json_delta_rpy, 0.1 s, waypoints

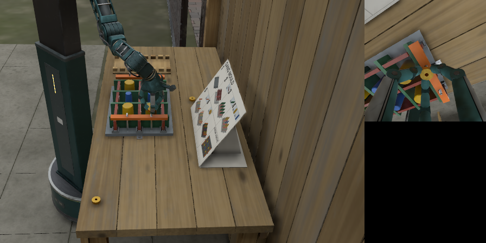R -40 -513 126, -2 -1 -100, -98 20 1, 21, tips 0 -16 152, 18 11 152, -17 10 152. Base. Camera -1028 -1502 1054, 63 52 -58, 66 -75 5

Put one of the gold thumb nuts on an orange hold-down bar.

{"arm": {"position": {"x": 0.2, "y": 0.3, "z": -9.3}, "rotation": {"roll": 0.1, "pitch": 0.0, "yaw": 0.0}, "grip": 0.04, "thumb": {"thumb_x": 1.0, "thumb_y": 21.0, "thumb_z": -12.0}, "index": {"index_x": -30.9, "index_y": -16.9, "index_z": -21.9}, "middle": {"middle_x": 30.0, "middle_y": -12.0, "middle_z": -18.0}}, "base": {"forward": 0.2, "left": 0.0, "turn_left": 0.0}}
